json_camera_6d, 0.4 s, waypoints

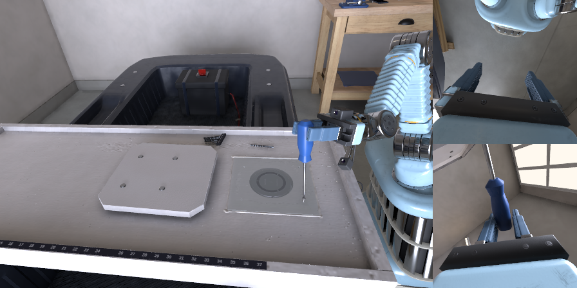R 189 -28 587, -90 7 -42, 42 34 -84, 34. L 819 -76 585, 7 80 59, 99 2 -14, 94. Camera 1298, -7 -81 -59
{"right": {"position": [0.189, -0.028, 0.587], "rotation": [-0.082, 0.938, 0.337, 0.421, 0.339, -0.841], "gripper": 0.034}, "left": {"position": [0.819, -0.076, 0.585], "rotation": [0.127, -0.593, 0.795, 0.990, 0.021, -0.143], "gripper": 0.094}}

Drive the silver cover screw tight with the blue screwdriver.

{"right": {"position": [0.189, -0.028, 0.587], "rotation": [-0.084, 0.938, 0.337, 0.422, 0.340, -0.841], "gripper": 0.000}, "left": {"position": [0.819, -0.075, 0.585], "rotation": [0.127, -0.592, 0.796, 0.990, 0.022, -0.142], "gripper": 0.094}}
